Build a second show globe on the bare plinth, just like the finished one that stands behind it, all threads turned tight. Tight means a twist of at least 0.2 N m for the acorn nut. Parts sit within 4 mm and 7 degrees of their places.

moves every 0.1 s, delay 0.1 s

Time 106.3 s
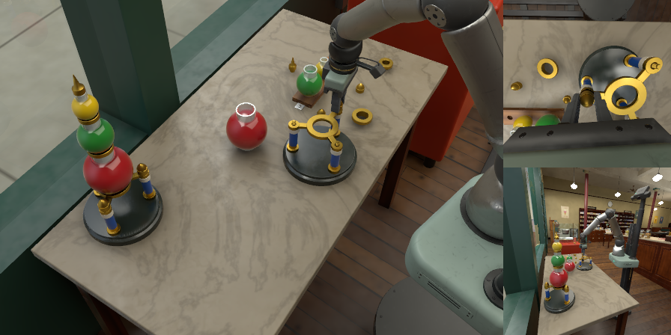C551 R548741493500600500448500414024e576623431

hold
hold
R500501500500500500510
hold
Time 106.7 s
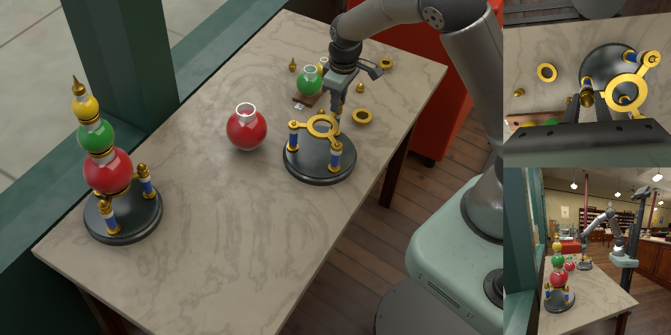C551 R548741493500600500445500417024e575623430

hold
hold
R500500500500496500500
R500500500500477500500
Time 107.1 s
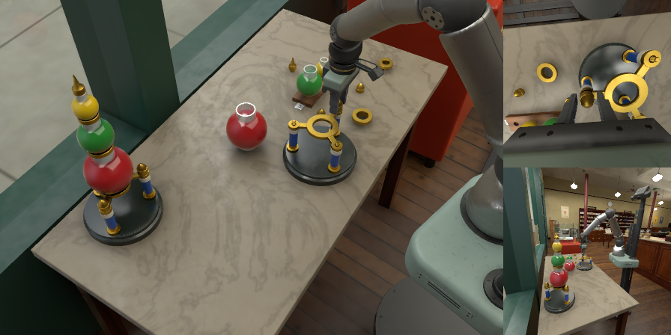C551 R548741493500600500445500416034e575623430

R500500500500457500500
R500500500500449500500
R500500500500448500500
R500499500500447500500
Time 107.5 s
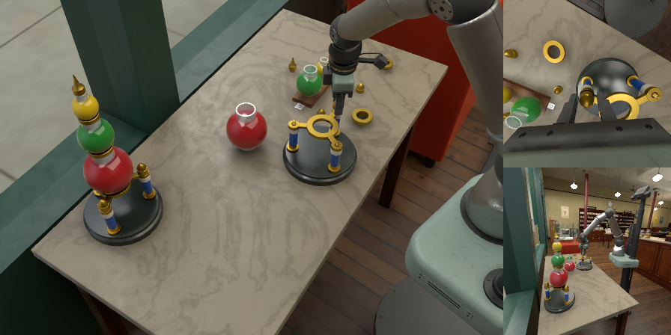C551 R548741493501600500505500400034e579622433

R500500500500447500500
R500500500499448500500
R500500500499448500500
R500500500500447501500
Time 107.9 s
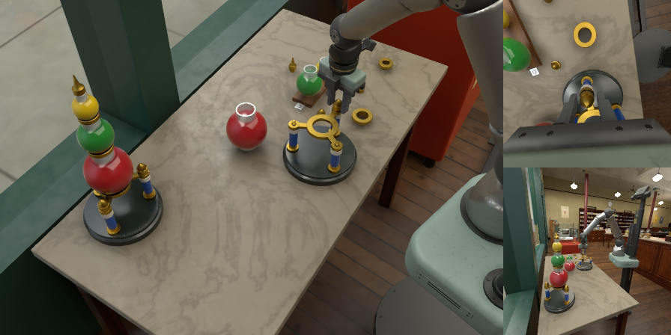C551 R548741493500600500576500435034e584620438

R500500500500447500500
R500500500500447500500
R500500500500448500500
R500500500500448500500
